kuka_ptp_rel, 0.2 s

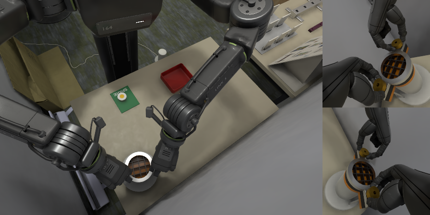R joints 107 47 -118 99 90 -39 14, 570 -164 170, -2 -2 -100, 78 62 -3, 19, tips 13 24 104, 21 55 106, 5 55 105, -8 34 51, -18 33 46. L joints 102 14 -113 83 83 -40 36, 585 -53 170, -1 1 -100, -76 65 1, 18, tips 11 -24 104, 20 -56 105, 5 -54 105, -8 -34 51, -17 -33 46. Torso joints 718. Base. Camera 640 -125 722, -35 24 -90, 38 92 10

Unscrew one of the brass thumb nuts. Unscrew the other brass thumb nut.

R: PTP_REL {A1 -8.27, A2 -1.85, A3 11.01, A4 -10.49, A5 16.77, A6 -12.47, A7 -36.19}
R: GRIP(3.7)
R: SET_thumb({thumb_x -0.1, thumb_y 1.6, thumb_z -1.1})
R: SET_ring({ring_x 0.1, ring_y -0.1, ring_z -1.1})
R: SET_little({little_x -0.3, little_y 1.0, little_z -1.2})
L: PTP_REL {A1 1.84, A2 -5.43, A3 -1.85, A4 -0.39, A5 -5.80, A6 -11.92, A7 27.00}
L: GRIP(3.4)
L: SET_thumb({thumb_x 1.0, thumb_y 0.5, thumb_z -0.1})
L: SET_middle({middle_x -1.0, middle_y 1.4, middle_z -0.8})
L: SET_ring({ring_x 0.1, ring_y 0.1, ring_z -1.6})
